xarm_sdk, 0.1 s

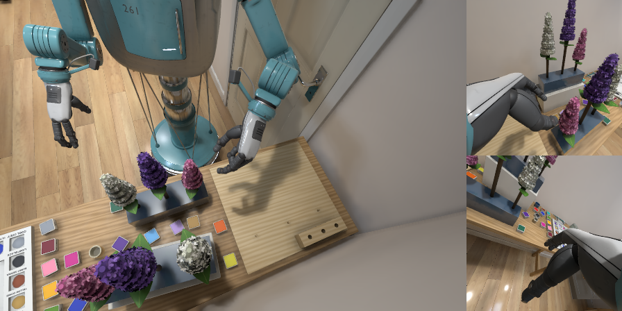R 416 -162 172, 0 0 -100, 100 0 0, 96, tips 15 -12 123, 21 106 124, 4 106 125. L 517 248 269, 17 -62 -76, -97 -25 0, 26, tips 15 -19 124, 15 -75 126, 6 -44 74. Base. Camera 751 249 761, -45 6 -89, -7 99 10
right.set_servo_cartesian([416.2, -162.2, 171.6, -180.0, 0.0, 90.0])
right.set_gripper_position(850)
right.move_thumb(15.0, -12.0, 123.1)
right.move_index(21.2, 105.6, 124.3)
right.move_middle(4.0, 106.3, 125.3)
left.set_servo_cartesian([517.3, 247.9, 269.3, -179.8, -40.2, -75.4])
left.set_gripper_position(227)
left.move_thumb(15.5, -19.0, 124.2)
left.move_index(15.5, -75.5, 125.6)
left.move_middle(6.0, -43.7, 73.6)
base.move(0.0, 0.0, 0.0)

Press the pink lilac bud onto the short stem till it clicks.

right.set_servo_cartesian([416.3, -162.3, 171.5, -180.0, 0.0, 90.0])
left.set_servo_cartesian([515.2, 257.7, 270.2, -179.9, -40.1, -75.3])
left.set_gripper_position(347)
left.move_thumb(15.5, -9.7, 124.2)
left.move_index(15.5, -84.2, 125.5)
left.move_middle(5.9, -43.8, 73.9)
